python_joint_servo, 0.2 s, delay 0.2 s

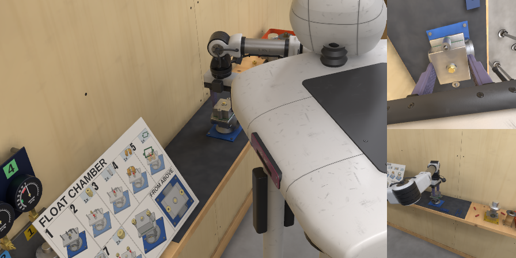R joints 44 104 -82 107 -74 94 -73, 697 95 100, -1 0 -100, -67 -74 1, 57. Torso joints 574. Base. Camera -643 448 1004, 80 -14 -58, -25 -96 -10
arm.servo_j([0.761, 1.808, -1.429, 1.872, -1.298, 1.639, -1.274])
arm.gripper.move(0.057)
torso.move(0.574)
base.move(0.000, 0.000, 0.000)

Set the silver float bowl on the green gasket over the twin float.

arm.servo_j([0.761, 1.806, -1.432, 1.874, -1.302, 1.636, -1.273])
arm.gripper.move(0.070)
